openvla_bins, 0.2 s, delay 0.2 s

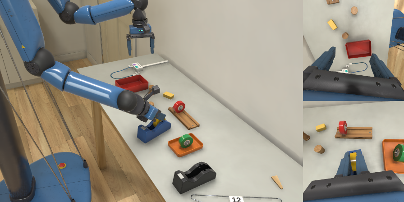R 35 60 1169, 55 27 79, 67 42 -61, 18. L -49 -233 1324, 1 85 53, -98 10 -14, 94. Base. Camera 1578, 2 -83 -56

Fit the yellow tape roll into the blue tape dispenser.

128 128 128 128 128 128 108 128 128 128 128 128 128 255 128 128 128
